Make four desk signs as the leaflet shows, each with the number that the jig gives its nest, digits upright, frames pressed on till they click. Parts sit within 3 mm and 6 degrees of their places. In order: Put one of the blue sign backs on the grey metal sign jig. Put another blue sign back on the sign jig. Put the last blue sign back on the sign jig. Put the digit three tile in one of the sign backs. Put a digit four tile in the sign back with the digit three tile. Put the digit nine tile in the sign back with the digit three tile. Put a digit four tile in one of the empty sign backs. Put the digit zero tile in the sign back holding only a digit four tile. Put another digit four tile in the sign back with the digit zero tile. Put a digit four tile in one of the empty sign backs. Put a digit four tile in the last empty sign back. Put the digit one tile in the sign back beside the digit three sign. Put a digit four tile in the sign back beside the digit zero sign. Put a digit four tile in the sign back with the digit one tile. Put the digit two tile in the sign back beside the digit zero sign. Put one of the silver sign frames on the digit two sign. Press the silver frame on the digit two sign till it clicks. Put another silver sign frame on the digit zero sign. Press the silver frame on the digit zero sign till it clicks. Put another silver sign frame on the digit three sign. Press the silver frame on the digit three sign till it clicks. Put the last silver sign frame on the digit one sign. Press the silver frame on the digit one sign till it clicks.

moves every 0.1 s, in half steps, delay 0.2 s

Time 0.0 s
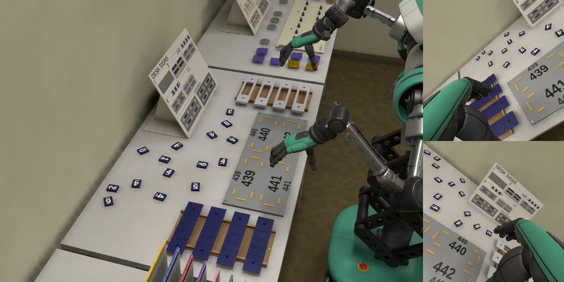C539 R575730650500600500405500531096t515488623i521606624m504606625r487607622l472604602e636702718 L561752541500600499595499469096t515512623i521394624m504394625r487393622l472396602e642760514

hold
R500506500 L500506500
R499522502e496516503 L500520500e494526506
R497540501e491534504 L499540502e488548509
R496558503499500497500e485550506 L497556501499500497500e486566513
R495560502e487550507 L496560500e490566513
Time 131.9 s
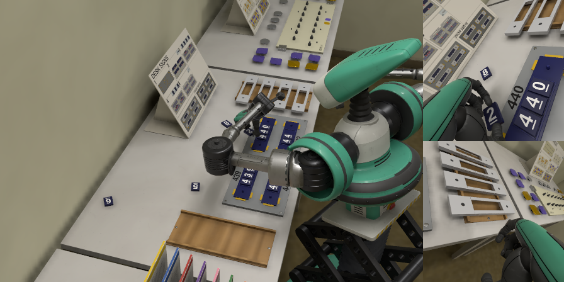C539 R622799691500600501452499588037t515511613i515582614m506544574r490540566l479539560e712737635 L537802645509600499561494421021t517478607i517430608m507455563r490457556l478458551e505753551

L583500548502514497500
L562498537501510498500
L545498525501508498500
L526498515
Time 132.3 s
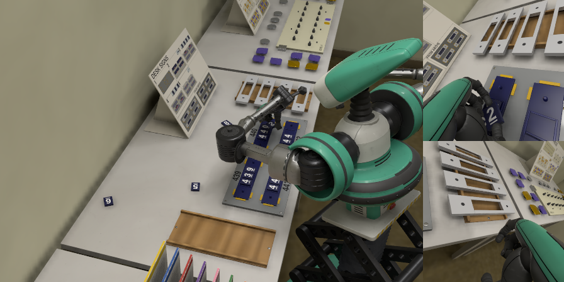C539 R622799691500600501452499588037t515511613i515582614m506544574r490540566l479539560e712737636 L558802657511599498551493414021t517478607i517430608m507455563r490457556l478458551e515754566

L510498506
hold
L500500500
hold
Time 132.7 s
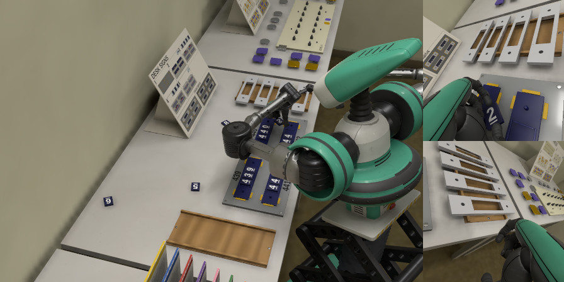C539 R622799691500600501452499587037t515511613i515582614m506544574r490540566l479539560e712737636 L564802660511599498548493412021t517478607i517430608m507455563r490457556l478458551e519754571

hold
B499498503
B497493508
B495487514
B492482520
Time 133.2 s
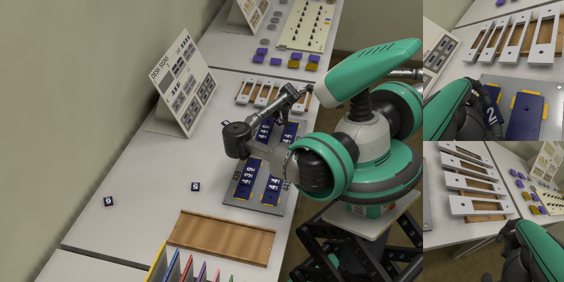C539 R622799691500600501451499587037t515511613i515582614m506544574r490540566l479539560e712736636 L564802660511599498548493413021t517478607i517430608m507455563r490457556l478458551e520754571

B490477525
B488472531
B487468536
B486464541
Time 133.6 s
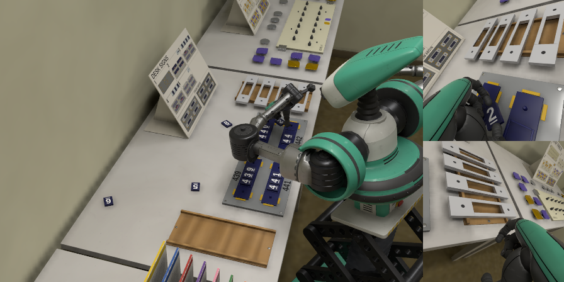C539 R621799694500600501446499584037t515511613i515582614m506544574r490540566l479539560e714737643 L565802660512599499553493416021t517478607i517430608m507455563r490457556l478458551e525754568

B485459545
B483456549
B481453553
B481451555
